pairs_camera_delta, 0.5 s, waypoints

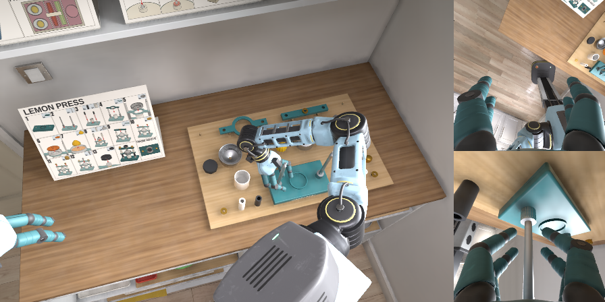R 193 104 1178, 56 65 52, 51 -76 39, 37, tips 18 -27 131, 19 27 131, -19 27 131, -19 -27 131. L -347 174 562, 0 46 89, 72 -61 32, 112, tips 19 66 131, 19 -66 131, -19 -66 131, -19 66 131. Base. Camera 2047, 0 -46 -89

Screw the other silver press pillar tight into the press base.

R: position x=+0 y=+12 z=+24 rotation rx=+0.4 ry=-0.6 rz=+0.1 grip=+1 thumb thumb_x=+0 thumb_y=+0 thumb_z=+0 index index_x=+0 index_y=+1 index_z=+0 | L: position x=+0 y=+0 z=+0 | base forward=+0 left=+0 turn_left=+0.0
